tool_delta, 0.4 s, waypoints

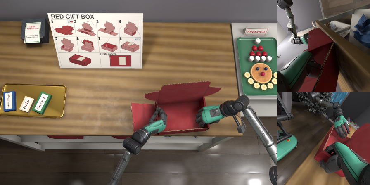R 322 1274 264, -1 100 -7, -99 -2 -14, 10, tips 16 38 122, 21 63 124, 4 64 124, -13 63 121, -27 64 109. L 95 1251 312, 7 38 92, -100 0 8, 0, tips 14 -44 122, 17 -56 125, 3 -54 126, -11 -43 119, -28 -50 109. Base. Camera 2164, 0 95 31, 100 0 0

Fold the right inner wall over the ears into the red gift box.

R498496504487501498490t500512496i500488497m500495499r500498500l500498500 L504499505500497501501t504468481i503519492m503519488r500499500l500500500 B500500500
